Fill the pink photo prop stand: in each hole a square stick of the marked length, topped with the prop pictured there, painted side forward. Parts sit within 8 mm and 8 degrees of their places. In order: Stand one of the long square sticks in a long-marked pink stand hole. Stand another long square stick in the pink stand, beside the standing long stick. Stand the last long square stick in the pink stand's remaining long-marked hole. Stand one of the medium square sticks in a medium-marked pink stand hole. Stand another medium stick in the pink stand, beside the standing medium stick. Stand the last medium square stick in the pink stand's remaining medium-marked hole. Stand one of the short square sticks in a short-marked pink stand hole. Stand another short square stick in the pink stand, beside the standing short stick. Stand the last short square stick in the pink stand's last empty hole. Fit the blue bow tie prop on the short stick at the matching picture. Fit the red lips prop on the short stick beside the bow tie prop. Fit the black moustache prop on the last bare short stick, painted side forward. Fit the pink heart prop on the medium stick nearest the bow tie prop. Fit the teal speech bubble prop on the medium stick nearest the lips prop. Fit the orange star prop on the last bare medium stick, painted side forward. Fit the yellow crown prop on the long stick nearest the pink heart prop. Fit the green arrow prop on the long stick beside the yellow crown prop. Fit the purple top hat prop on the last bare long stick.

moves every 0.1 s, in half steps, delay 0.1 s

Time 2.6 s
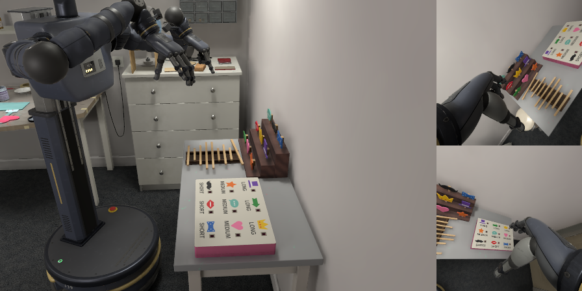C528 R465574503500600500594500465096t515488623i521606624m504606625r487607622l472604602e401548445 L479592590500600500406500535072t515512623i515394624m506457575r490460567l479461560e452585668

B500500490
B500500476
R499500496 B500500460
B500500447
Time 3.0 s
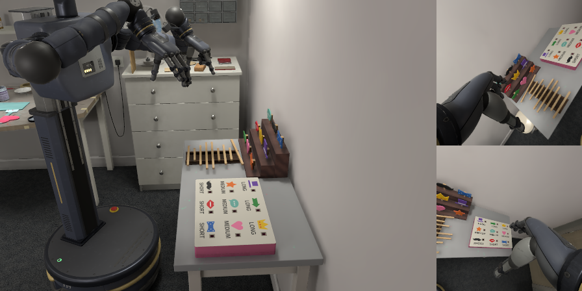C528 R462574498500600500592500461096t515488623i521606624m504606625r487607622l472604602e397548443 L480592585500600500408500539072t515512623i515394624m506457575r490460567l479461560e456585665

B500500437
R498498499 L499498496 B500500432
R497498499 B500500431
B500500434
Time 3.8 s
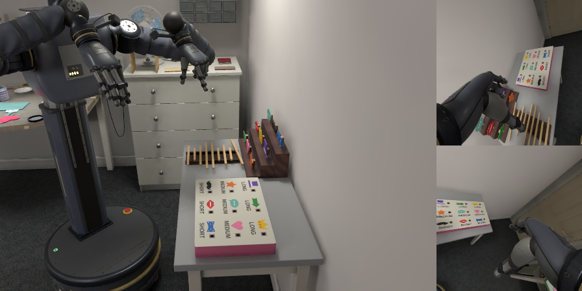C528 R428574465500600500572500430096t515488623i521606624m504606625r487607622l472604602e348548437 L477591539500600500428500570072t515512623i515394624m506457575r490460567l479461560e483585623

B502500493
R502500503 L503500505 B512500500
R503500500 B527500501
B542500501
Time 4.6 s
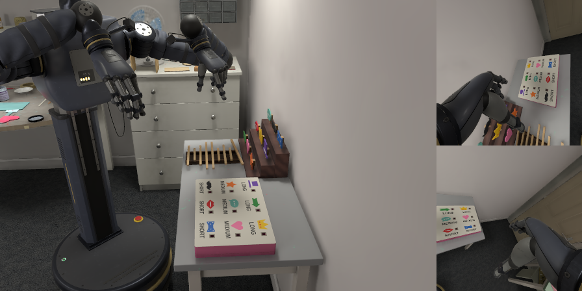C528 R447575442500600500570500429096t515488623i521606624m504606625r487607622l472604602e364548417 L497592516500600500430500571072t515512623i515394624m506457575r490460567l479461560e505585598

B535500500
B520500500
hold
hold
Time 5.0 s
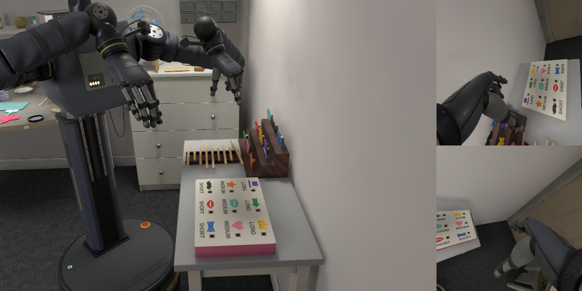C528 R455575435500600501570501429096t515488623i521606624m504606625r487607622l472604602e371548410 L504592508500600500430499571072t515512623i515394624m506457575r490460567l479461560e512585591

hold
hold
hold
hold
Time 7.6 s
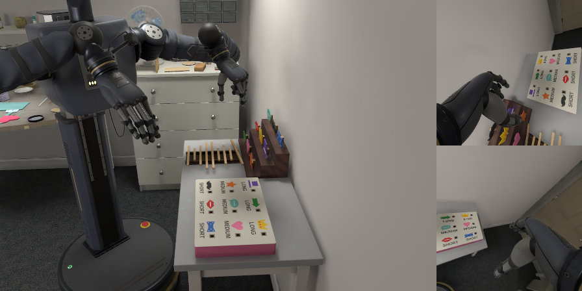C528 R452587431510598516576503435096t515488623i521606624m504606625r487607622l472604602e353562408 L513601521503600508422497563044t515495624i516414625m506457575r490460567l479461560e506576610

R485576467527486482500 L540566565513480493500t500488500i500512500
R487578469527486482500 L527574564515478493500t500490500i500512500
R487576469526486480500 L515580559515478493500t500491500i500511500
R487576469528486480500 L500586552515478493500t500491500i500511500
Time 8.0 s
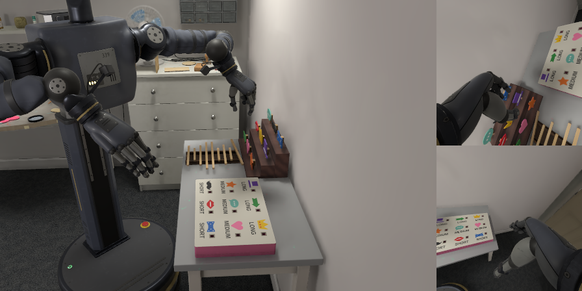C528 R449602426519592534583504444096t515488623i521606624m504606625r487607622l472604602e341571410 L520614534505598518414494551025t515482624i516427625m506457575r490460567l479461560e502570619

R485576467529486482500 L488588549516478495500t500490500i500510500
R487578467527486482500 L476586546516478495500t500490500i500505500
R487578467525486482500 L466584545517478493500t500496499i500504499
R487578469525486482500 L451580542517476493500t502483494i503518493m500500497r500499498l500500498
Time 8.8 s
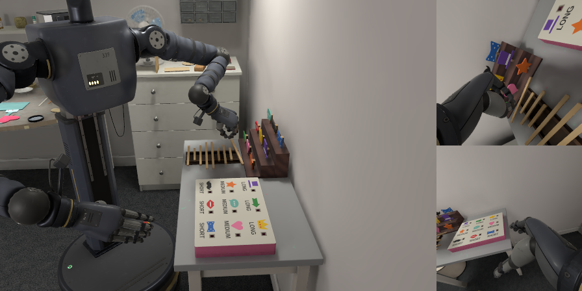C528 R444637412530560574593497465096t515488623i521606624m504606625r487607622l472604602e338596418 L503651557503589545401496514000t516460622i517449623m506457573r490459565l479461559e498593614

R495524492507494493500 L471518508508492497500t499507503i498491503e540480454
R498512496504496498500 L483510509506494499500i499491503l500500502e544462454
R500510496504498498500 L483510511504494500500i499494502m500500501l500500501e538464457
R498512496504498498500 L481510510504494500500e534472455
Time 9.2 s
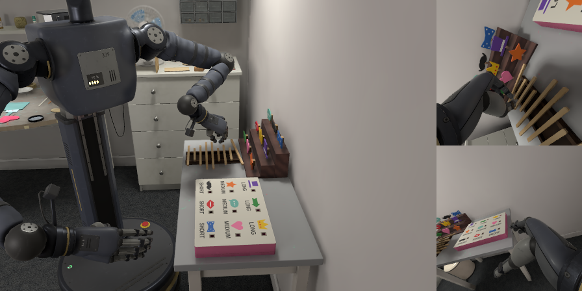C528 R443642411530553579595495468096t515488623i521606624m504606625r487607622l472604602e340599420 L497655559502587550400497508001t515465624i516442625m506457574r490459566l479461559e504589607

R498512494504498498500 L481510510504494502500e526478456
R498512494504498498500 L483510509506494499500e524482456
R500512496504498498500 L483510509506494499500e519490458
R500512496504498498500 L483510507504494500500e515494461
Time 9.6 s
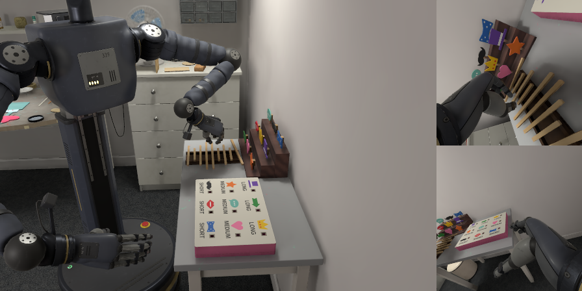C528 R442645410530550581595494469096t515488623i521606624m504606625r487607622l472604602e343602420 L493657561500585552400498503003t515467625i516440626m506457574r490459566l479461560e510584597

R498512494504498498500 L475520510506492499500e514502451
R498516494506498496500 L463534515508490497500e511518435
R498514496504498496500 L467538513508492497500e503526446
L485532507e497520470
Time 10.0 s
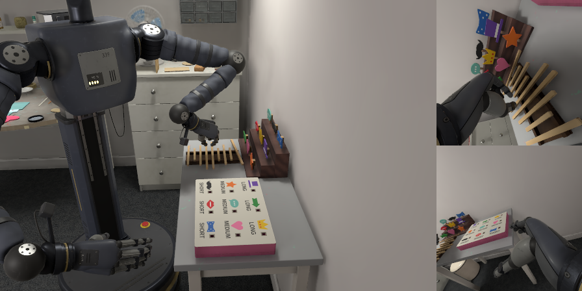C528 R442647409529547583595493470096t515488623i521606624m504606625r487607622l472604602e346604421 L487662564498583556400499497003t515467625i516440626m506457574r490459566l479461560e513585586

L494520504502498500500
hold
R500500500
hold
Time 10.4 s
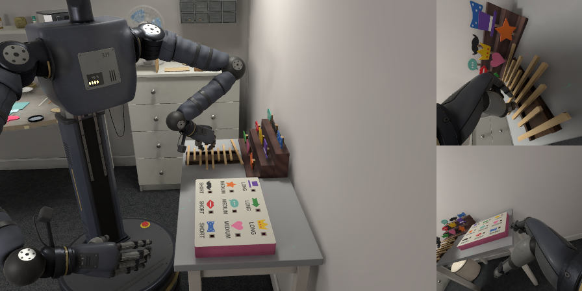C528 R442648409530546584595492471096t515488623i521606624m504606625r487607622l472604602e347605421 L485667565498582557400500495003t515467625i516440626m506457574r490459566l479461560e513588582

hold
hold
L500502500
L502508498
L502514498
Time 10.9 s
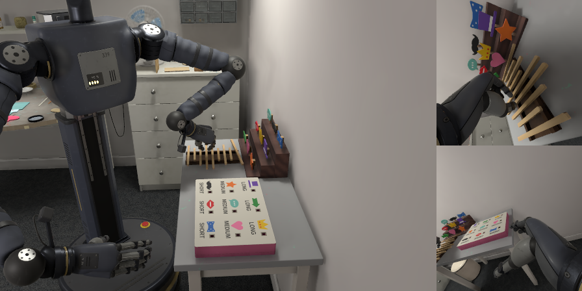C528 R442648408530546584595492471096t515488623i521606624m504606625r487607622l472604602e347605421 L485667565498582557400500495003t515467625i516440626m506457574r490459566l479461560e513588582

L502520498
L502524498
L502520498
L500516500
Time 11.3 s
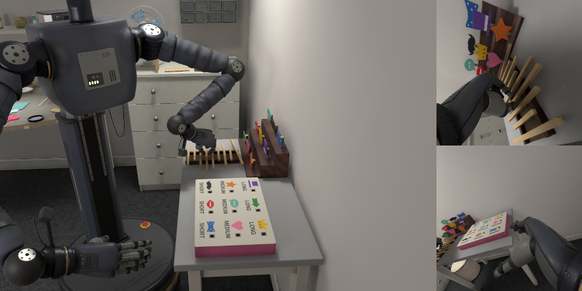C528 R442648408530546584595492471096t515488623i521606624m504606625r487607622l472604602e347605421 L485671564497582557400500495003t515467625i516440626m506457574r490459566l479461560e512590580

hold
L500502500
Lt500494500i500504500
Lt500493500
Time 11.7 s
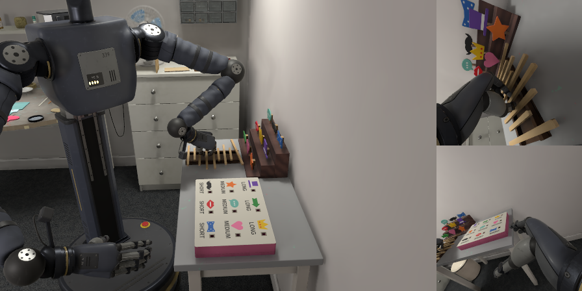C528 R442648408530546584595492471096t515488623i521606624m504606625r487607622l472604602e347604421 L485673564498582557400500495003t515466625i516440626m506457574r490459566l479461560e512591580

Lt500493500i500505500
Lt501497499i501503499
Lt501493497i501508497m500500499r500500499l500500499
Lt502489495i502512495m500500497r500500497l501500497
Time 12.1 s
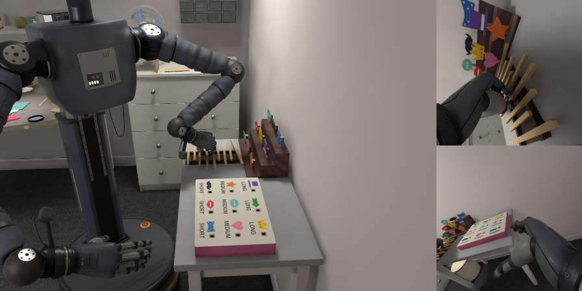C528 R442648408530546584595492471096t515488623i521606624m504606625r487607622l472604602e347605421 L485673564498582557400500495000t514463625i516442626m506457574r490459566l479461560e512591580

Lt502487495i502512495
Li502511496m500500497r500500497l501499497
Lm500500497r500500497l501500497
Lm500500497
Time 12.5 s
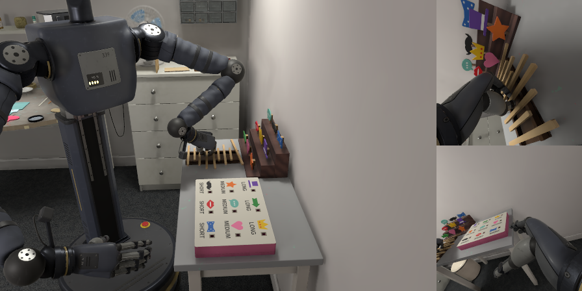C528 R442648408530546584595492471096t515488623i521606624m504606625r487607622l472604602e347605421 L485673564498582557400500495000t515462624i516444625m506456571r490459563l479461556e512591580

Lm500500497r500500497l500500498
L500498500
L500490500m500500497r499500497l500500498
L502476498498500500500
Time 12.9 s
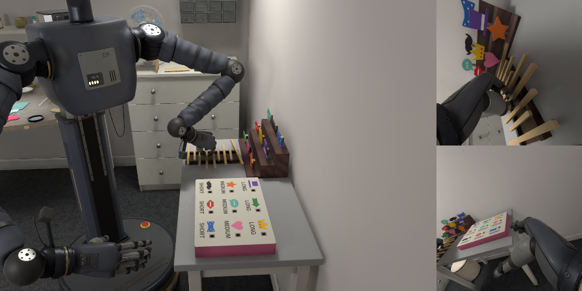C528 R442648408530546584595492471096t515488623i521606624m504606625r487607622l472604602e347605421 L485673564498582557400500495000t515462624i516443625m506456568r491460560l479461554e512591580

L505460486494500501500m500500497r500499498l500499498
L510450471488500501500
L520450446480498500500m500499497r500499499e512462503
L528454427474498498500e512464497
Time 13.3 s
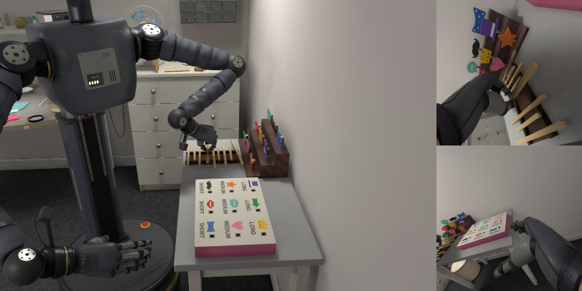C528 R442648409530546584595492471096t515488623i521606624m504606625r487607622l472604602e347604421 L488663557497587549400500495000t515462624i516443625m506456564r490459557l479460552e514584582

L531456417470500497500r499499499l500499499e512466497
L531456415466500497500e506472499
L533458413466498497500e508472499
L533460413466498499500e506474496
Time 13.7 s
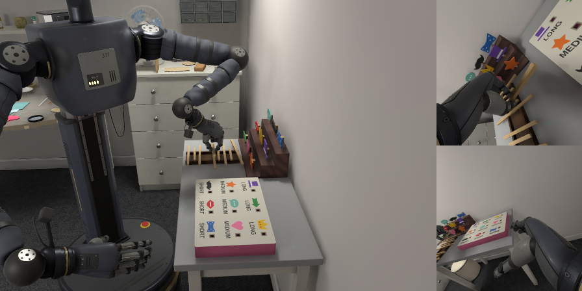C528 R442648408530546584595492471096t515488623i521606624m504606625r487607622l472604602e347605421 L494654540499596530400500494000t515462624i516443625m506455563r490458556l478459551e516579582

L533462413466500499500e503478494
L533464413466500497500e505480494
L533466413466500497500
L533468413466500497500
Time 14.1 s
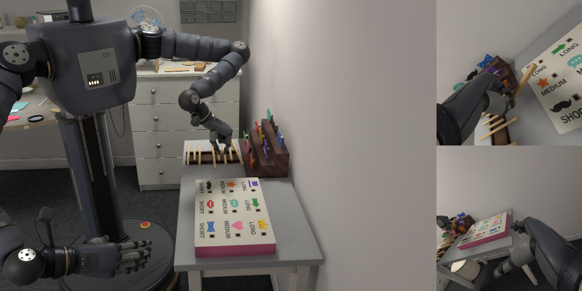C528 R442648408530546584595492471096t515488623i521606624m504606625r487607622l472604602e347605421 L501646519500600504400500494000t515462624i516443625m506455563r490458556l478459551e517574581

L533470411466498497500
L535472411466498499500
L535472411464500499500e500496480
L533474411464500497500e502496478
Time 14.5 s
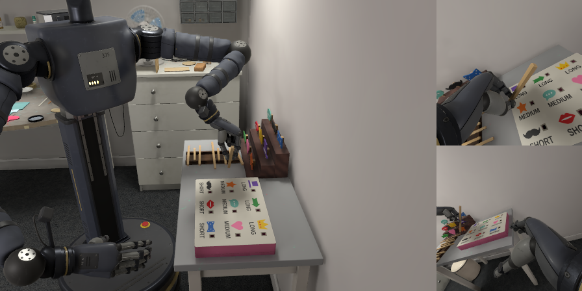C528 R442648408530546584595492471096t515488623i521606624m504606625r487607622l472604602e347605421 L509640499501598479400500493000t515462624i516443625m506455563r490458556l478459551e517573577

L533478411464498497500e500506472
L534482409464498497500e500510472
L534488409464500497500
L534492409464500497500
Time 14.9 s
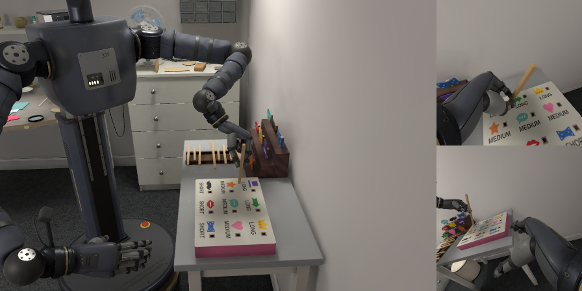C528 R442648408530546584595492471096t515488623i521606624m504606625r487607622l472604602e347605421 L517635477503588453400500492000t515462624i516443625m506455563r490458556l478459551e518574572

L534496407464498497500
L534502407464498497500e492526456
L532506409464500497500e488530451
L531506413466500497500e482544457
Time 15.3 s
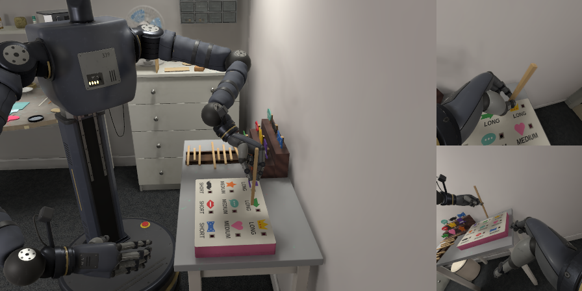C528 R442648408530546584595492471096t515488623i521606624m504606625r487607622l472604602e347605421 L524633456505573431400499492000t515462624i516443625m506455563r490458556l478459551e516579563

L526512428472498498500e477558466
L520520448478498500500e476558476
L510524473488500499500e481546488
L503524492e486532495
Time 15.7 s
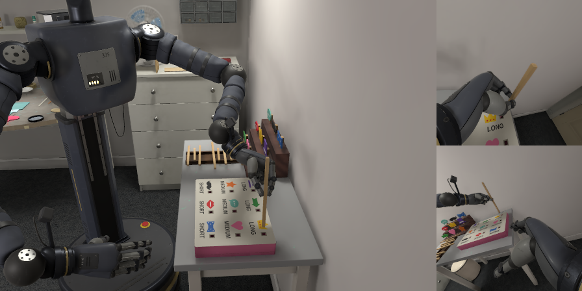C528 R442648408529546584595492471096t515488623i521606624m504606625r487607622l472604602e347605421 L530636440506558419400498492000t515462624i516443625m506455563r490458556l478459551e511592555

L500516500e492518499
Le498506500
L498502500498498500500
hold
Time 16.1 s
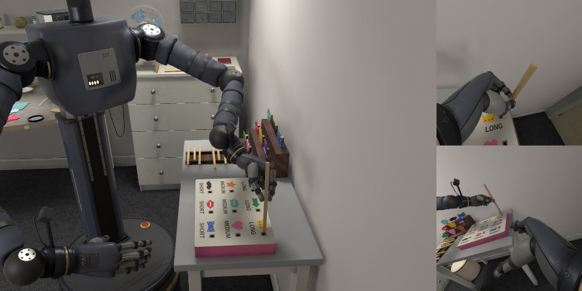C528 R442648408529546584595492471096t515488623i521606624m504606625r487607622l472604602e347605421 L530638440506558418400499491000t515462624i516443625m506455563r490458556l478459551e510594555

L500500500500500500500
L500500502
L500500502
Lt502489497i502512496r500499499l500499500
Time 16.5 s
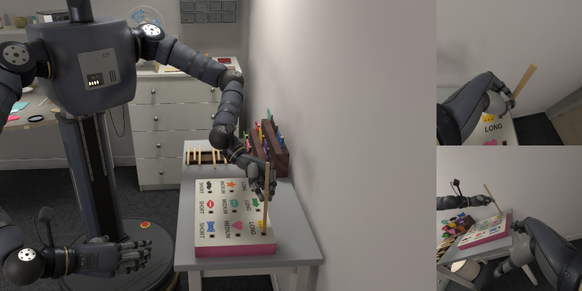C528 R442648408530546584595492471096t515488623i521606624m504606625r487607622l472604602e347605421 L530638440507557418400499491000t515462624i516443625m506455563r490458556l478459551e510594555

L500500500
L500504500502498502500
L500510498504494502500e491514493
L500516498e488520495
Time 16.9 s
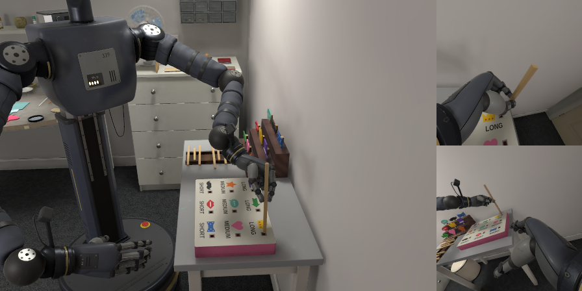C528 R442648408530546584595492471096t515488623i521606624m504606625r487607622l472604602e347605421 L530639440507558419401498490000t515462625i517444626m506455563r490457556l478458551e510594554

L500520500e490520499
L500514500
hold
hold
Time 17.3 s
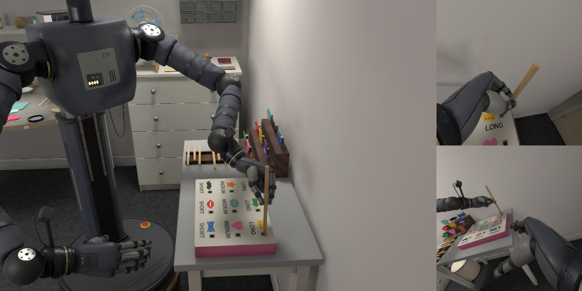C528 R442648409530546584595492471096t515488623i521606624m504606625r487607622l472604602e347605421 L530641440509558419401499488000t516462625i517444625m506455563r490457556l478458551e508598554

hold
hold
hold
L500504502
L500500502
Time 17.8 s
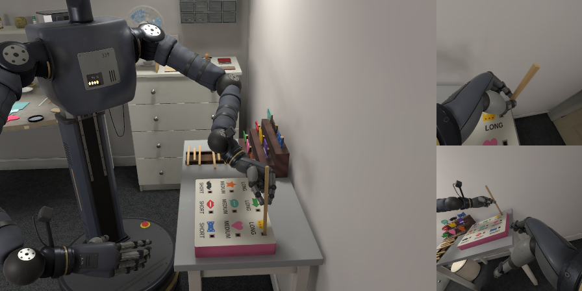C528 R442648409530546584595492471096t515488623i521606624m504606625r487607622l472604602e347605421 L530641440509558419401498488000t516462625i517444625m506455563r490457556l478458551e508598554

L500494500
L500490500
hold
hold
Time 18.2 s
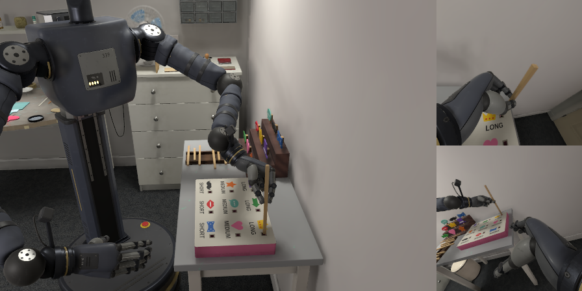C528 R442648408530546584595492471096t515488623i521606624m504606625r487607622l472604602e347605421 L530640440508559420401498488000t515462625i517444626m506455563r490457556l478458551e509597554

hold
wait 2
L500500500500502502500
L500502500500502504500
L502510500
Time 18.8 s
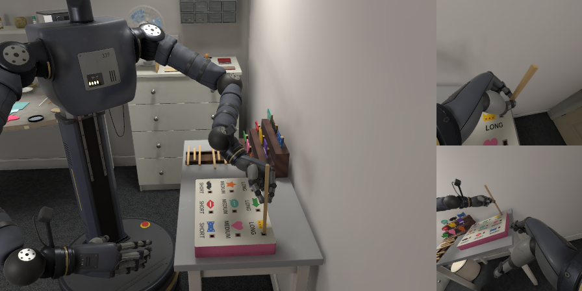C528 R442648408530546584595492471096t515488623i521606624m504606625r487607622l472604602e347605421 L530640440507559420401497489000t515462625i517444626m506455563r490457556l478458551e509597554

L502518500
L500514500
hold
L498500502
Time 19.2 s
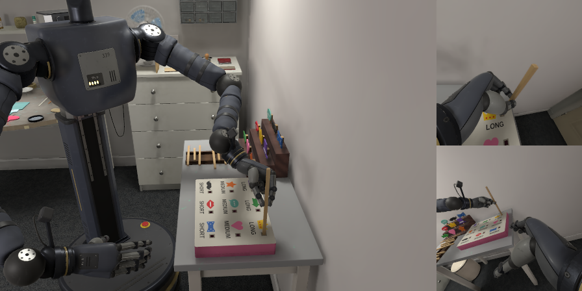C528 R442648408530546584595492471096t515488623i521606624m504606625r487607622l472604602e347605421 L530642440507559420401496489000t515462625i517444626m506455563r490457556l478458551e508598554

hold
hold
hold
L500510500
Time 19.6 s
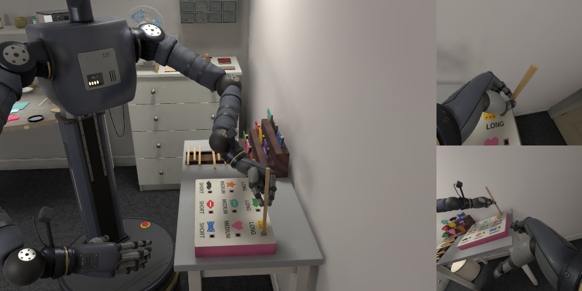C528 R442648408530546584595492471096t515488623i521606624m504606625r487607622l472604602e347605421 L530642440507559420401496489000t515462625i517444626m506455563r490457556l478458551e508598554

L500522500500502500500
L498526500
L498524500
L498514502498500502500
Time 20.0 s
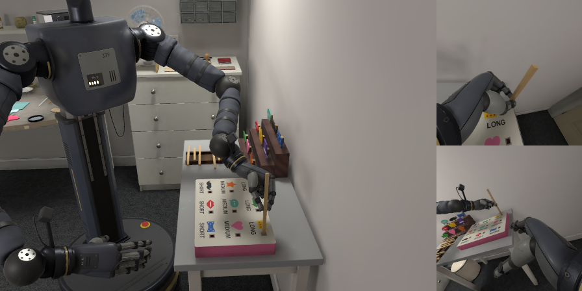C528 R442648408530546584595492471096t515488623i521606624m504606625r487607622l472604602e347605421 L530648440506559420401496490000t515462625i517444626m506455563r490457556l478458551e507601554

L500504500
L500500500500500500500
hold
Lt502491497i501509497
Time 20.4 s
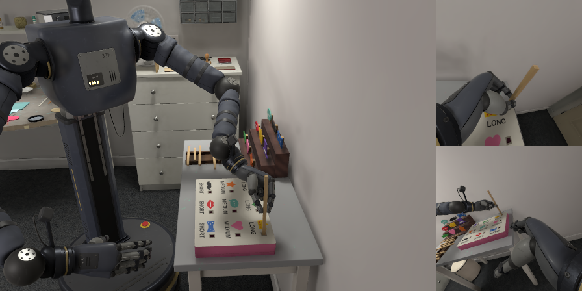C528 R442648408530546584595492471096t515488623i521606624m504606625r487607622l472604602e347605421 L529648440505559419401496490000t515462625i517444626m506455563r490457556l478458551e506601554

Lt500497499i500503499
Lt500501500i500499500
Lt500502500i500498500
Lt500503500i500497500
Lt500504500i499496500
Lt500504500m500500501r500500501
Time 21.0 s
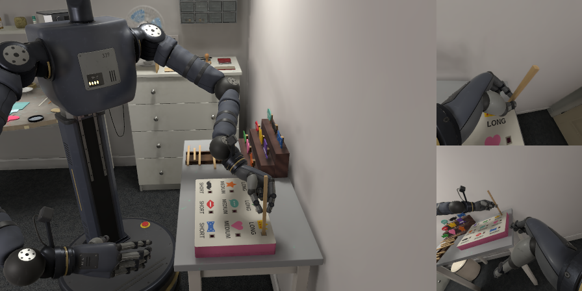C528 R442648408530546584595492471096t515488623i521606624m504606625r487607622l472604602e347605421 L529648440505559419401496490002t515465625i516441626m506455563r490457556l478458551e506601554

Lm500500502r500501502l500501501
Lt500501500m500501507r500502506l500502503
Lm500501504r500501504l500501505
L500498502i500501500m500501507l501501503
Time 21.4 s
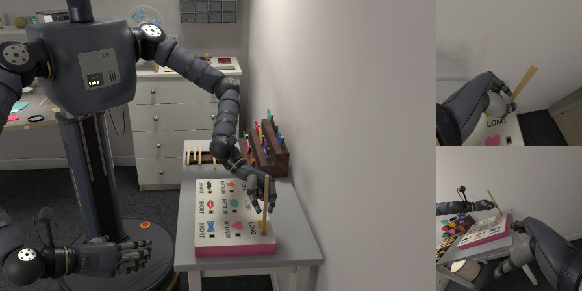C528 R442648408530546584595492471096t515488623i521606624m504606625r487607622l472604602e347605421 L529648440505559419401496490006t515468625i516438626m506456567r490459560l478459553e506601554

L501492510m500500505r500502503l501502504
L500486522m500500505r500502504l501502503
L495478541504500500500l501501504
L489472557510500501500t500497499i500503499m500500502r500499503
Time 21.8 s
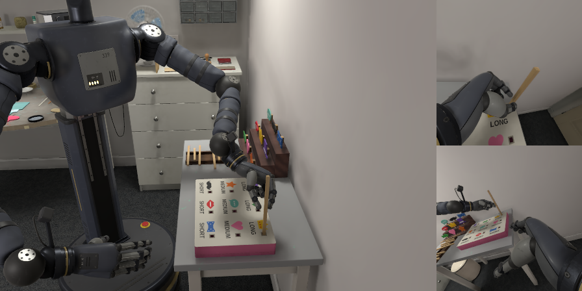C528 R442648408530546584595492471096t515488623i521606624m504606625r487607622l472604602e347605421 L529646444505559420401496490006t515468625i516439626m506456573r490461564l479461558e507601557

L482476574520500502500t500498500i500502500
L475486586530502501500i500501500e520464552
L470492593536504501500e518460551
L468496595538502503500e514462547
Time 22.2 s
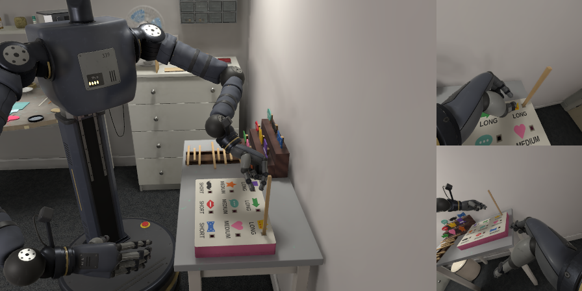C528 R442648408530546584595492471096t515488623i521606624m504606625r487607622l472604602e347605421 L524642464504575433401497490003t515467625i516440626m506457574r490460566l479461560e512593571

L468500595538502503500e510468541
L468504593538502503500e507474538
L468510595540502503500e505478534
L470516595540502503500e503482532
